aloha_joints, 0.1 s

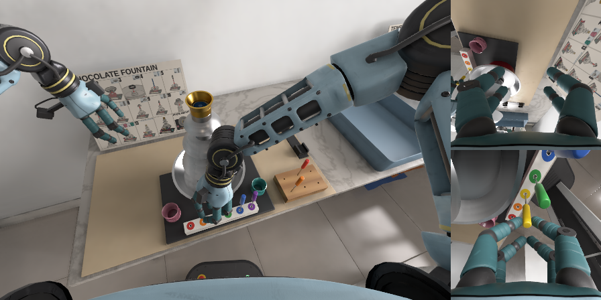R joints 116 10 -125 118 -57 41 37, 277 34 154, -25 22 -94, -71 -70 3, 11, tips 18 -12 131, 19 15 132, -19 9 131, -19 -6 131. L joints 82 68 -70 104 -83 89 61, 483 280 279, 11 -23 -97, 91 42 0, 65, tips 18 40 131, 19 -41 131, -19 -40 131, -19 40 131. Torso joints 728. Base. Head -3 54. Camera 127 -2 638, 59 -3 -81, -5 -100 0
[1.430, 1.182, -1.229, 1.812, -1.446, 1.561, 1.067, 0.58, 0.018, 0.040, 0.131, 0.019, -0.041, 0.131, -0.019, -0.040, 0.131, -0.019, 0.040, 0.131, 2.025, 0.180, -2.186, 2.055, -0.996, 0.709, 0.638, 0.10, 0.018, -0.012, 0.131, 0.019, 0.015, 0.132, -0.019, 0.009, 0.131, -0.019, -0.006, 0.131, 0.728, 0.000, 0.000, 0.000, -0.047, 0.941]

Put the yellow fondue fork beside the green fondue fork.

[1.430, 1.183, -1.229, 1.813, -1.446, 1.561, 1.068, 0.58, 0.018, 0.040, 0.131, 0.019, -0.041, 0.131, -0.019, -0.040, 0.131, -0.019, 0.040, 0.131, 2.055, 0.208, -2.153, 2.069, -0.967, 0.748, 0.633, 0.27, 0.018, -0.023, 0.131, 0.019, 0.025, 0.131, -0.019, 0.021, 0.131, -0.019, -0.020, 0.131, 0.728, 0.000, 0.000, 0.000, -0.049, 0.941]
